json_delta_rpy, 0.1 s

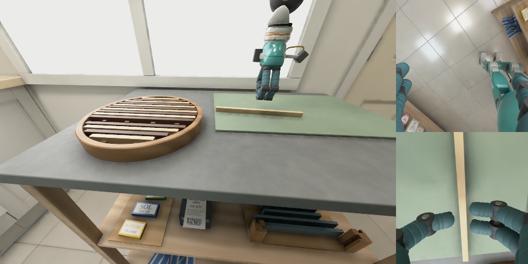R 314 -496 62, 1 0 -100, -56 83 0, 17, tips 0 -17 129, 12 16 131, -12 16 130. L 321 403 312, 0 -1 -100, 0 -100 1, 126, tips 0 75 145, 12 -74 147, -12 -74 147. Base. Head -46 33. Camera 170 -64 196, 59 -61 -54, -72 -70 0

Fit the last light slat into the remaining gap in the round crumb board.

{"right": {"position": {"x": 0.0, "y": -0.1, "z": -8.9}}}
